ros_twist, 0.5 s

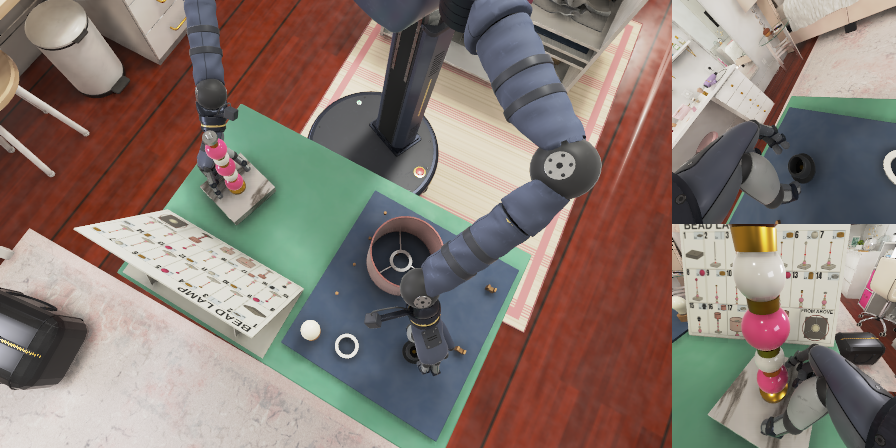R 552 41 43, -13 57 -81, 97 23 0, 58, tips 16 -3 124, 15 97 126, 6 43 75, -10 41 66, -22 39 59. L 442 646 100, 0 0 -100, -24 -97 0, 50, tips 15 -14 124, 24 -79 125, 6 -79 125, -10 -40 66, -22 -39 60. Base. Camera 602 554 1081, -18 -24 -95, -80 60 0

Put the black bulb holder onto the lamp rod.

right_twist: {linear: {x: 0.000, y: 0.000, z: 0.000}, angular: {x: 0.00, y: 0.00, z: 0.00}}
right_gripper: {position: 0.058}
right_thumb: {thumb_x: 0.000, thumb_y: 0.000, thumb_z: 0.000}
right_index: {index_x: 0.001, index_y: 0.002, index_z: 0.000}
right_middle: {middle_x: 0.000, middle_y: 0.000, middle_z: 0.000}
right_ring: {ring_x: 0.000, ring_y: 0.000, ring_z: 0.000}
right_little: {little_x: 0.000, little_y: 0.000, little_z: 0.000}
left_twist: {linear: {x: 0.003, y: 0.012, z: -0.072}, angular: {x: 0.00, y: 0.00, z: 0.00}}
left_gripper: {position: 0.050}
left_thumb: {thumb_x: 0.000, thumb_y: 0.000, thumb_z: 0.000}
left_index: {index_x: 0.000, index_y: 0.000, index_z: 0.000}
left_middle: {middle_x: 0.000, middle_y: 0.000, middle_z: 0.000}
left_ring: {ring_x: 0.000, ring_y: 0.000, ring_z: 0.000}
left_little: {little_x: 0.000, little_y: 0.000, little_z: 0.000}
cmd_vel: {linear: {x: 0.000, y: 0.000}, angular: {z: 0.000}}
